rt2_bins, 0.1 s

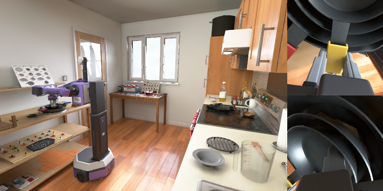R 503 107 67, -18 50 -85, 30 -79 -53, 0. L 356 223 109, 0 0 -100, -61 -79 0, 31. Base. Camera -1265 1535 574, 34 -92 -19, -94 -34 0

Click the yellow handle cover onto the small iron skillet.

0 128 128 128 128 128 128 255 128 128 128 128 128 129 254 128 128 128
